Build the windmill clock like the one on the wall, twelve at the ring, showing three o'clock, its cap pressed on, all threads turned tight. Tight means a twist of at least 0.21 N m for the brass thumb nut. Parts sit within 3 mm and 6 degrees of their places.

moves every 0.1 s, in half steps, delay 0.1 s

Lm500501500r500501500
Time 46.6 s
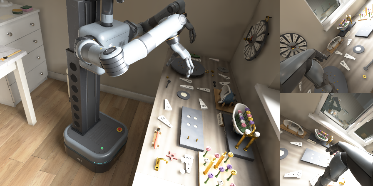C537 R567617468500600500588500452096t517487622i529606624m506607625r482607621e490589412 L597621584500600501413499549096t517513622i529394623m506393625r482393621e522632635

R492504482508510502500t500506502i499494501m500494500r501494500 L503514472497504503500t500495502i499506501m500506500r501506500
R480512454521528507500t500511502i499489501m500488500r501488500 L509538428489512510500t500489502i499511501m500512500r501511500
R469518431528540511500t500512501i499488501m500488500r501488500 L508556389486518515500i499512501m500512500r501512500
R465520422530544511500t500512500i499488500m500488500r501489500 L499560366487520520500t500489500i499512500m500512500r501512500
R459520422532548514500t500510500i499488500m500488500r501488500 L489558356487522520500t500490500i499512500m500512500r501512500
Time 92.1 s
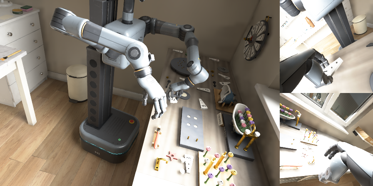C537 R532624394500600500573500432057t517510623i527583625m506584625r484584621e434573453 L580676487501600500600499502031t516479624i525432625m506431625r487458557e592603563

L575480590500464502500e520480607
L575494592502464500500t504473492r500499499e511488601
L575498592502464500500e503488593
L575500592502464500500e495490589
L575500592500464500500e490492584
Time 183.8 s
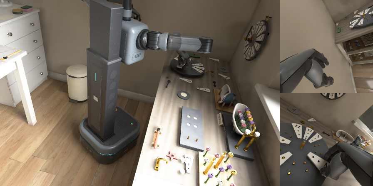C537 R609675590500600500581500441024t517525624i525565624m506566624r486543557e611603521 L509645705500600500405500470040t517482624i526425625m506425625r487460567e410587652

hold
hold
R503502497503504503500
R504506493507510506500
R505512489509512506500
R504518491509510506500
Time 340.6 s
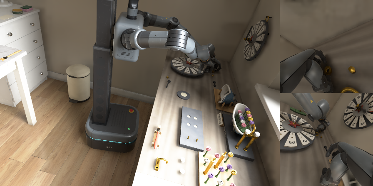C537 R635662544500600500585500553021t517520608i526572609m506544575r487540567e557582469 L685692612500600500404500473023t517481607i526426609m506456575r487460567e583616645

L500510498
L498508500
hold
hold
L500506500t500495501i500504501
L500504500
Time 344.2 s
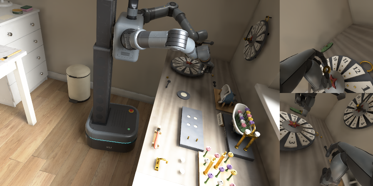C537 R635663544500600500585500553021t517520608i526572609m506544575r487540567e557582469 L634661610501600499485500401011t517473607i526436609m506455563r487458557e576590655

L480520499500486502500e503488486
Le502494492
hold
L500500500500500502500
hold
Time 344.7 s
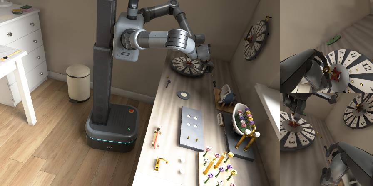C537 R635663544500600500585500553021t517520608i526572609m506544575r487540567e557582469 L627666610501600500500500400011t517473607i526436609m506455563r487458557e577587652

hold
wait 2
L500506498
L503514497
L502522499
L500526498
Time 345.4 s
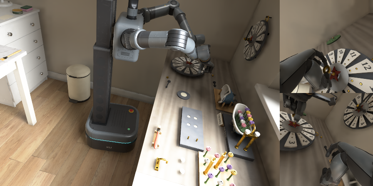C537 R635663544500600500585500553021t517520608i526572609m506544575r487540567e557582469 L627667610500600500500500400011t517473607i526436609m506455563r487458557e577588652

L500526500
L500522500
L500518500
L500514500
hold
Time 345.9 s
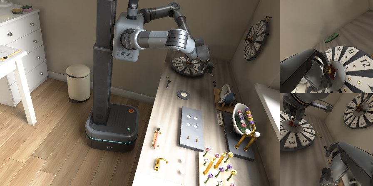C537 R635663544500600500585500553021t517520608i526572609m506544575r487540567e557582469 L628674609500600500500500400011t517473607i526436609m506455563r487458557e579591651

hold
hold
L498502500
L500506500
L500508500
L500506500
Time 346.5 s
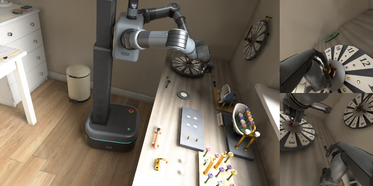C537 R635663544500600500585500553021t517520608i526572609m506544575r487540567e557582469 L627675609500600500500500400011t517473607i526436609m506455563r487458557e579592651

hold
hold
L500506500500516500500t502498499r500499499
L502510500500536500500
L501508502500564500500e483486529
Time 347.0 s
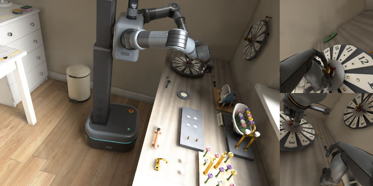C537 R635662544500600500585500553021t517520608i526572609m506544575r487540567e557582469 L628676609500600500492500400010t517472607i526436609m506455563r486457556e579592651

L503506503500590498500e471480546
L503506503502602499500
L503506503502604500500
L505506503500604500500e445494569
L505506503500604500500
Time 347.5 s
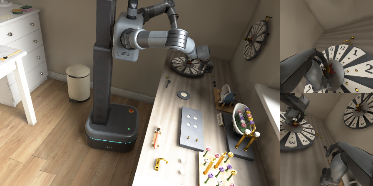C537 R634662544500600500585500553021t517520608i526572609m506544575r487540567e557582469 L628676610500600500420500440011t518473607i526436608m506455563r486457556e570588665

L505506503500604500500
L506506501500602500500e442500552
L504506501500600500500
L504506501500596500500
L504506501500586500500e487484503
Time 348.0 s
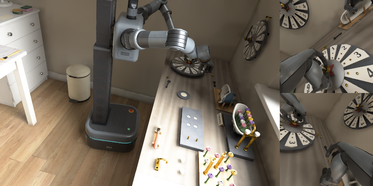C537 R635662544500600500585500553021t517520608i526572609m506544575r487540567e557582469 L628677609500600500405500531011t518473607i526436608m506455563r486457556e555587679

L502504500500572500500e503478488
L502504500500554500500e510478484
L504504501500538500500e512486484
L504504501500532500500e510500492
L502504500500532500500
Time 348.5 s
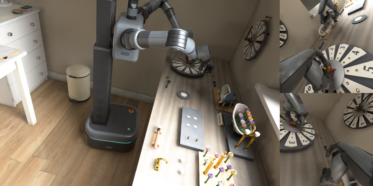C537 R635662544500600500585500553021t517520608i526572609m506544575r487540567e557582469 L629677609500600500434500575011t519473607i526436608m506455563r486457556e555582678

L502506500500526500500
L500504500501520502500
L500504500501512502500
hold
Lt499498499
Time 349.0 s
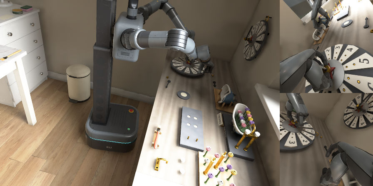C537 R635662544500600500585500553021t517520608i526572609m506544575r487540567e557582469 L629677609500600500449500586011t519473607i526436608m506455563r486457556e556586678

L502504500500500500500
L502504500500502500500
L500502502500510500500
L500502502500522500500
L500502502502544500500
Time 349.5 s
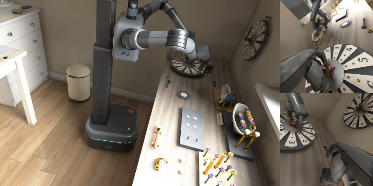C537 R635662544500600500585500553021t517520608i526572609m506544575r487540567e557582469 L629677609500600500457500590011t518473607i526436608m506455563r486457556e557588679

L500502502502566500500e529538488
L500502500500586502500
L498502500500598502500
L498502500500604502500e560540446
L498504500500606500500
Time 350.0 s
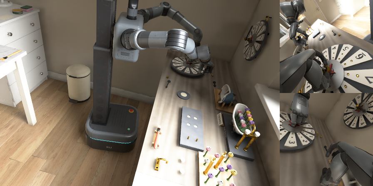C537 R635662544500600500585500553021t517520608i526572609m506544575r487540567e557582469 L628677609500600500534500594011t517472607i526436608m506455563r486457556e568599671

L498504500500606500500e558530427
L496504499502606500500
L496504499502606500500e542516426
L496504501502606500500
L498504501502606500500e524506442
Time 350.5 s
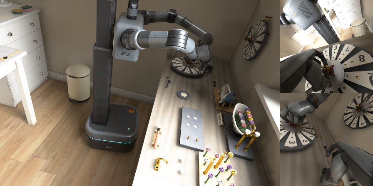C537 R635663544500600500585500553021t517520608i526572609m506544575r487540567e557582469 L628677609501600499597500523011t517473607i526436608m506455563r486457556e580604652

L498504501502606500500
L498504501502606499500e511496470
L498504501502600499500
L498504501502578499500
L500504502502552500500e500492498
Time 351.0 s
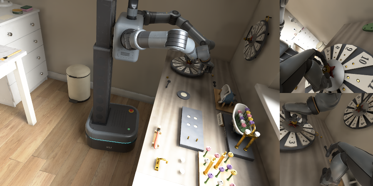C537 R635663544500600500585500553021t517520608i526572609m506544575r487540567e557582469 L628677609500600500582500442011t518473607i526436608m506455563r486457556e583604646

L500504502500526500500
L500504500500510500500
hold
hold
L500500500t500499500i500502500
L500496498500496500500t501500500i500501500
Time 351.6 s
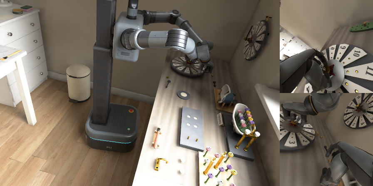C537 R635663544500600500585500553021t517520608i526572609m506544575r487540567e557582469 L628677609500600500570500429011t518473607i526436608m506455563r486457556e583603646

L499496498500482500500t500501500i500499500
L497498495500464500500t500502500i500499499
L499498496500434500500t500503500i500498499e503504495
L503498497500408500500t500503501i500498500
L505498497500396500500t500504500i500496500
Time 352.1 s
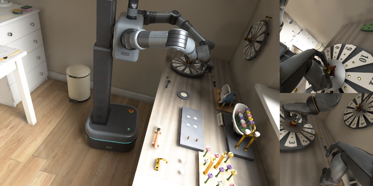C537 R635663544500600500585500553021t517520608i526572609m506544575r487540567e557582469 L627676608500600500592500460015t518476608i526433608m506455563r486457556e583604646

L504500499498394500500t500502499i500496500e487502536
L504498501498394500500t500501499m500501503r500501503
L503498503500394502500m500500506r500501505e469488561
L503500505498394501500i500500501m500500506r500501505
L505500505498394500500m500500506r500501505
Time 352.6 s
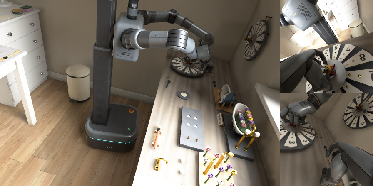C537 R635663544500600500585500553021t517520608i526572609m506544575r487540567e557582469 L629676608500600501583500556019t518478607i526429608m506456568r487458560e577603659

L503500505500394500500m500500505r500501505e443470575
L501498504500394500500m500501504r500501504
L501498506499394498500r500501503
L501500506499398498500e440454547
L499502506499410498500m500500501
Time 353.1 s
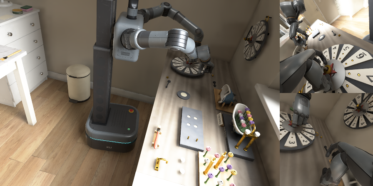C537 R635663544500600500585500553021t517520608i526572609m506544575r487540567e557581469 L629676609499600501507499600019t518478607i526429609m506456574r487459566e564596674

L499502504500422498500
L498500501500436498500
L498498501499448498500e485454492
L498500501499456498500e489470495
L496500501500460500500
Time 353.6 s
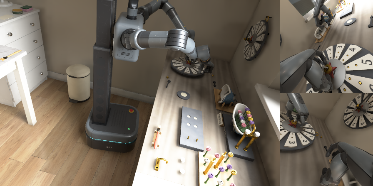C537 R635662544500600500585500553021t517520608i526572609m506544575r487540567e557581469 L630676610500600501441499580019t518478607i526429609m506457575r487460566e556583677

L496502501500454502500
L498502501498444500500
L497502503499426498500
L497498503499412498500
L498498500499402498500e531516483
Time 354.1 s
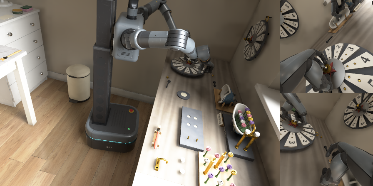C537 R635663544500600500585500553021t517520608i526572609m506544575r487540567e557582469 L628677611499600500406499533019t518478607i526429609m506457575r487460566e554590682

L499500498498396500500
L497500497500394500500
L495500497500394500500e569504432
L495500497500392500500
L495500497501394502500e562506422
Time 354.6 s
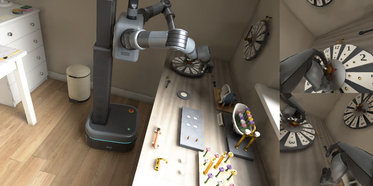C537 R635662544500600500585500553021t517520608i526572609m506544575r487540567e557581469 L628677611500600499414500449019t518478607i526429609m506456575r487460566e566591672

L495500495501394504500
L496498493500398502500
L496500493500420502500t500500501e530512450
L497500495501448502500
L499500498501474502500
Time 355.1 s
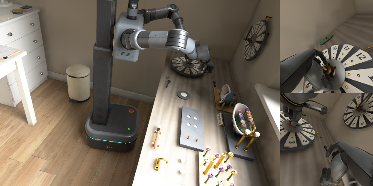C537 R635662544500600500585500553021t517520608i526572609m506544575r487540567e557581469 L627676610501600500493500400019t517478608i526429609m506456575r487460566e579595653

hold
hold
Lt500497500i500503500
Lt500495500i500505500
Li500505500
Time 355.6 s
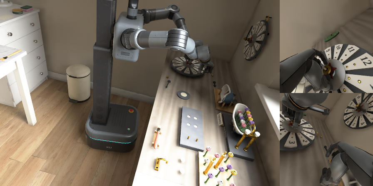C537 R635663544500600500585500553021t517520608i526572609m506544575r487540567e557581469 L627677610500600500500500400018t517478608i526430609m506456575r487460566e579595652

Li500505500
Lt500503500i500505500
Lt500502499i500501499
Lt500498498i500502498m500500499r500500499
Lt501494498i500505497m500500497r500500497
